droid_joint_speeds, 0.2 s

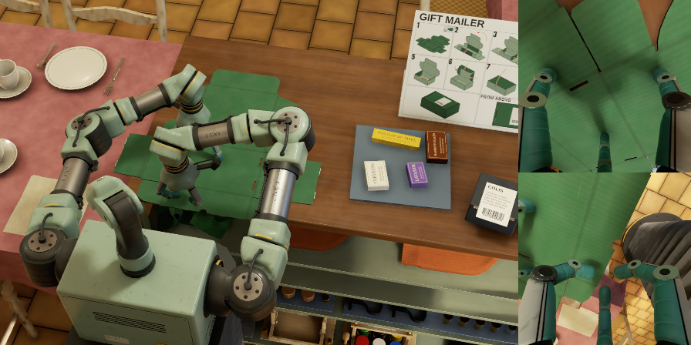R joints 105 7 -98 115 -116 99 84, 382 32 66, 13 -3 -99, -98 14 -14, 30, tips 0 -23 133, 20 11 133, -20 12 133. L joints 83 13 -77 67 -142 121 14, 592 68 14, 0 0 -100, 100 4 0, 142, tips 0 82 146, 72 -41 146, -72 -41 146. Torso joints 291. Base. Camera -640 -411 1555, 60 15 -79, 21 -98 -3

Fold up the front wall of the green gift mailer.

[0.01, -0.08, -0.06, 0.07, -0.03, -0.10, -0.33, 0.78, 0.000, 0.000, 0.000, 0.000, 0.000, 0.000, 0.000, 0.000, 0.000, -0.02, 0.02, 0.00, 0.07, 0.00, 0.00, 0.04, 0.00, 0.000, 0.000, 0.000, 0.000, 0.000, 0.000, 0.000, 0.000, 0.000, -0.001, 0.000, 0.000, 0.00]
